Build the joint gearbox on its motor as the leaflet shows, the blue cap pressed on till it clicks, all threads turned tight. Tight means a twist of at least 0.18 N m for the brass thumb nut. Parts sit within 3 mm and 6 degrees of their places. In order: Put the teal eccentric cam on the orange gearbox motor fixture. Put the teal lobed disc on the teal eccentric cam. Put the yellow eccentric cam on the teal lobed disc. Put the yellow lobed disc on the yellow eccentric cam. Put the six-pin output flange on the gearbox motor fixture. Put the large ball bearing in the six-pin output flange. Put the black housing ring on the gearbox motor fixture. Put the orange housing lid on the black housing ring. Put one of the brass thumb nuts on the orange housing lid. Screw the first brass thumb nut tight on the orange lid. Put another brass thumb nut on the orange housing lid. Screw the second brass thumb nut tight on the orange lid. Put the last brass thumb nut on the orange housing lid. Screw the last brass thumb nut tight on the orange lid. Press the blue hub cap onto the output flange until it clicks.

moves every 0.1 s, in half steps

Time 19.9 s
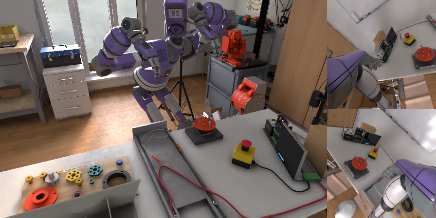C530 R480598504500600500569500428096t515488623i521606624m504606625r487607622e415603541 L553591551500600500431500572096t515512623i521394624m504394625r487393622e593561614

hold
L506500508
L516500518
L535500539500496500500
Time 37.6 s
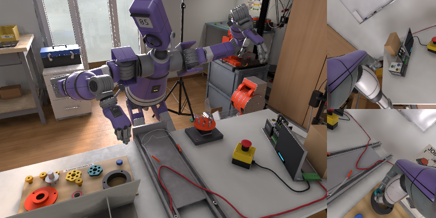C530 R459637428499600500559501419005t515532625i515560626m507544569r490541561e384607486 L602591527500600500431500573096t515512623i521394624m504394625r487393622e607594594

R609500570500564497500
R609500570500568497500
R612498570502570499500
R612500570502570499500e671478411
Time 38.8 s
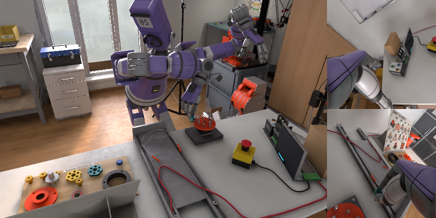C530 R528637471499600500435500424005t515532625i515560626m507544569r490541561e474576471 L602591527500600500431500572096t515512623i521394624m504394625r487393622e607594594

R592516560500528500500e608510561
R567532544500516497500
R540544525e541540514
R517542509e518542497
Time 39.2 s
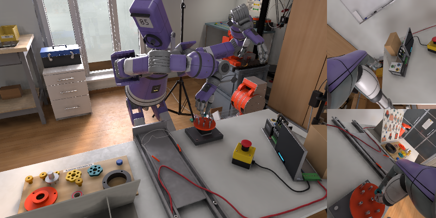C530 R542643480500600500425500434005t515532625i515560626m507544569r490541561e491581479 L602591527500600500431500572096t515512623i521394624m504394625r487393622e607594594

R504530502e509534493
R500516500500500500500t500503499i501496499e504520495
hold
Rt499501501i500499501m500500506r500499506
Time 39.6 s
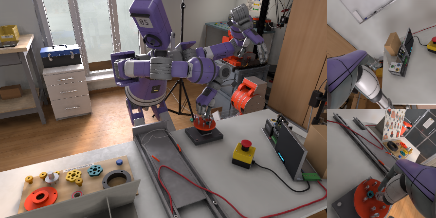C530 R543647481500600500425500434000t516538623i517554624m507544569r490541561e492586478 L602591527500600500431500572096t515512623i521394624m504394625r487393622e607594594

Rt499501501i500499501
Rt499502501i500498501
Rt500497500i500503500r500500501
R502496499500494500500t500490500i499511500
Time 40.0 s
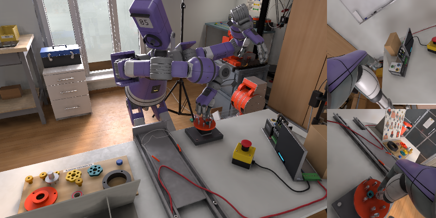C530 R543647481500600500425500434000t515538625i517554626m507543574r490540566e492585478 L602591527500600500431500573096t515512623i521394624m504394625r487393622e607594594

R505494496500486500500
R508496497500478500500
R511498494500470500500
R509500493500466500500
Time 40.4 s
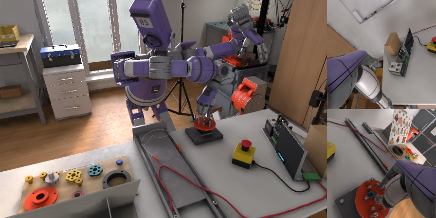C530 R544646480500600500435500424010t515529624i516565626m507544574r490540566e491584478 L602591527500600500431500573096t515512623i521394624m504394625r487393622e607594594

R509502493500466500500e487500490
R508502494500472500500e490514487
R508504497500482500500e495516491
R503504498500490500500e498512494
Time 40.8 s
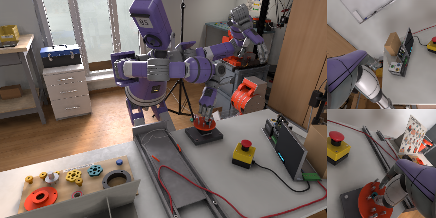C530 R546646479500600500452500412011t515529624i516565626m507544574r490540566e489586476 L602591527500600500431500572096t515512623i521394624m504394625r487393622e607594594

Re498504497
R500500500
hold
hold
R500504503
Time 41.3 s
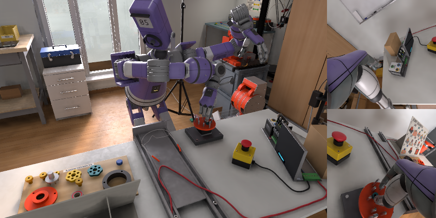C530 R546646479500600500453500412011t515529624i516565626m507544574r490540566e489586476 L602591527500600500431500573096t515512623i521394624m504394625r487393622e607594594

R500510503
R500512500
R500508500499502498500
R500506500
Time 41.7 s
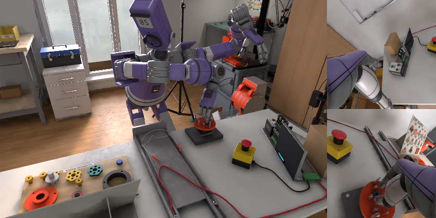C530 R546648479500600500453500412011t515529624i516565626m507544574r490540566e490588476 L602591527500600500431500573096t515512623i521394624m504394625r487393622e607594594

R500508500
R500508500
R500508500
R500508500
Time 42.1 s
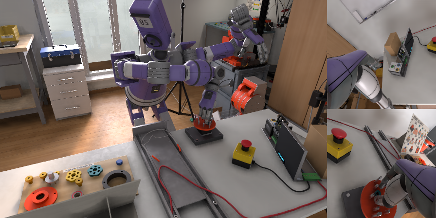C530 R546650479500600499453500412011t515529624i516565626m507544574r490540566e490588475 L602591527500600500431500573096t515512623i521394624m504394625r487393622e607594594

R500508500
R500506500
R500506500
R500508500
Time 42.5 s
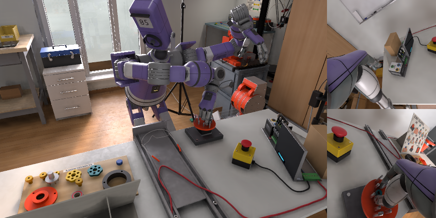C530 R546651479500600499453500412011t515529624i516565626m507544574r490540566e490589475 L602591527500600500431500573096t515512623i521394624m504394625r487393622e607594594

R500508500
Re499514496
R500500500i499500500e500500500
hold
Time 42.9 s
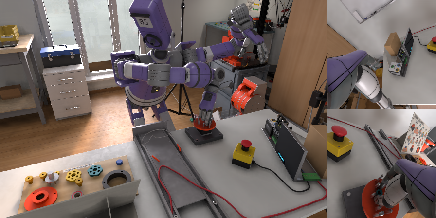C530 R546652479500600499453500412011t515529624i515565626m507544574r490540566e490590475 L602591526500600500431500573096t515512623i521394624m504394625r487393622e607594594

hold
hold
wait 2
Rt500504500i501495500
Rt500505500i501494500
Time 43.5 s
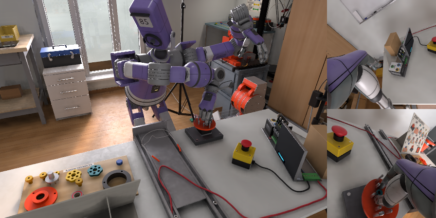C530 R546652479500600499453500412008t515530624i515563626m507544574r490540566e490590475 L602591527500600500431500572096t515512623i521394624m504394625r487393622e607594594

Rt500505500i501494500
Ri500496500
Rt500504498i500495498m500500499r500500499
Rm500500497r500500497
Rt500507498i501493498
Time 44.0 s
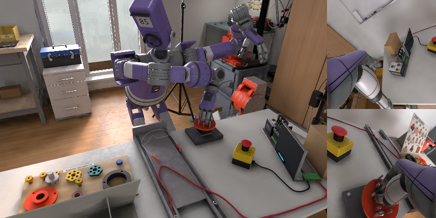C530 R546652479500600499453500412005t515532624i516560625m507544573r490540565e490590475 L602591527500600500431500573096t515512623i521394624m504394625r487393622e607594594

Rm500500497r500500497
Rt501506499m500500497r500501498
hold
hold
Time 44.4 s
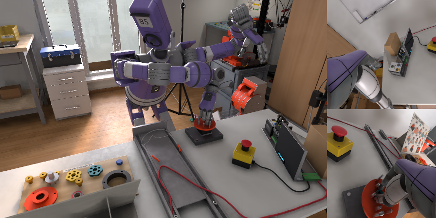C530 R546652479500600499453500412005t515532624i516559626m507544570r490541562e490590475 L602591527500600500431500573096t515512623i521394624m504394625r487393622e607594594

R500496500
R500490500
R500484500
R500480500
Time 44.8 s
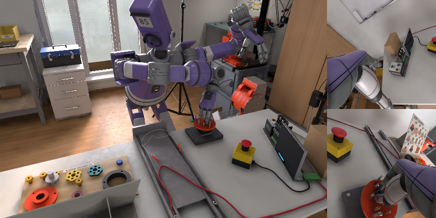C530 R546650479500600499453500412005t515532624i516559626m507544569r490541562e490589475 L602591527500600500431500573096t515512623i521394624m504394625r487393622e607594594

R500478500
R500480500500498500500
R497486502500494500500
R491494505500490500500
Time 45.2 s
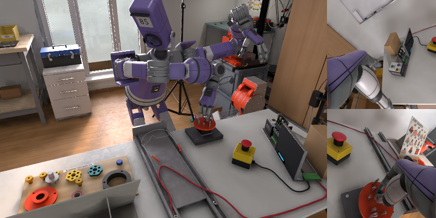C530 R546646479500600500454500411005t515532624i516559626m507544569r490541562e489587475 L602591527500600500431500573096t515512623i521394624m504394625r487393622e607594594

R488498507500486500500
R486500508500482500500
R488500507500486500500
R491502505500490500500
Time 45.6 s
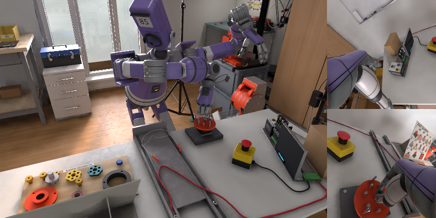C530 R543646481501600499464500407005t515532624i516559626m507544569r490541562e486586473 L602591527500600500431500573096t515512623i521394624m504394625r487393622e607594594

hold
R498500501
hold
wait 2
R500502500
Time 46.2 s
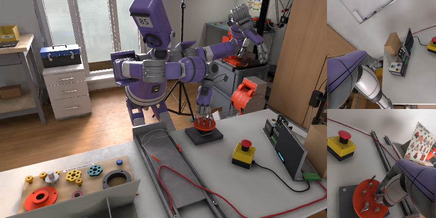C530 R543646481501600499466500406005t515532624i516559626m507544569r490541562e485586473 L602591527500600500431500573096t515512623i521394624m504394625r487393622e607594594

R503504500
R503506500
R500508500
R500508500
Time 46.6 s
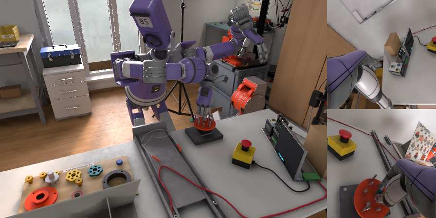C530 R543647481500600499466500406005t515532624i516559626m507544569r490541562e485586473 L602591527500600500431500573096t515512623i521394624m504394625r487393622e607594594

R500506500
R500506500
R500508500
R500508500
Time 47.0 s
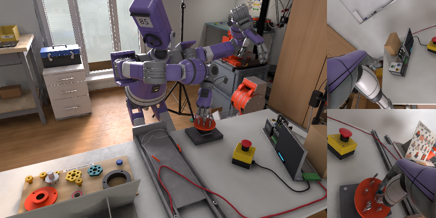C530 R543649481500600499466500406005t515532624i516559626m507544569r490541562e486587473 L602591527500600500431500573096t515512623i521394624m504394625r487393622e607594594

R500506500
R500506500
R500508500
R500508500
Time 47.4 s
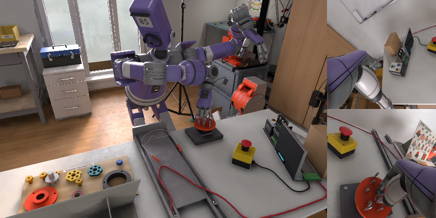C530 R543650481500600500466500406005t515532624i516559626m507544569r490541562e486588473 L602591527500600500431500573096t515512623i521394624m504394625r487393622e607594594

R500506500
hold
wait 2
R500502500
R500504500
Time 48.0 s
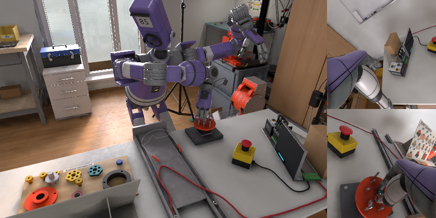C530 R543651481501600499466500406005t515532624i516559626m507544569r490541562e486589473 L602591527500600500431500573096t515512623i521394624m504394625r487393622e607594594

R500504500
R500504500
R500504500
hold
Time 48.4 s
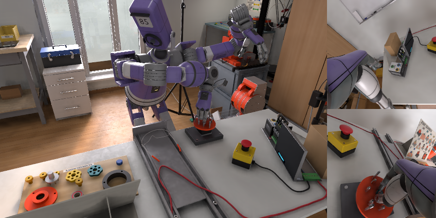C530 R543652481501600499466500406005t515532624i516559626m507544569r490541562e486589473 L602591527500600500431500573096t515512623i521394624m504394625r487393622e607594594

hold
Rt500504499i500496499m500500499r500500499
Rt500501500i500499500
Rt500499500i500501500m500500501r500500501
